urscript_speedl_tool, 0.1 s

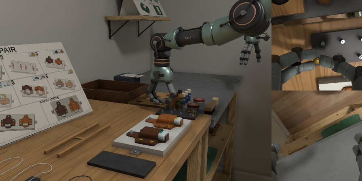R 585 173 1430, 0 100 0, -78 0 -63, 126, tips 0 -75 146, 12 74 147, -12 74 147. L 96 292 1048, 0 100 0, 81 0 -59, 3, tips 0 12 130, 12 -7 130, -12 -10 131. Base. Camera 326, 0 22 97, 100 0 0

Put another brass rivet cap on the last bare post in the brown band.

speedl(in_tool([0.000, 0.000, 0.000, 0.00, 0.00, 0.00]), a=5) # right
rq_move(0) # right
set_thumb([0.000, 0.000, 0.000]) # right
set_index([0.000, 0.000, 0.000]) # right
set_middle([0.000, 0.000, 0.000]) # right
speedl(in_tool([-0.139, 0.058, -0.061, 0.02, -0.01, -0.17]), a=5) # left
rq_move(254) # left
set_thumb([0.000, 0.000, 0.000]) # left
set_index([0.000, 0.000, 0.000]) # left
set_middle([0.000, 0.000, 0.000]) # left
set_base([0.000, 0.000, 0.00])
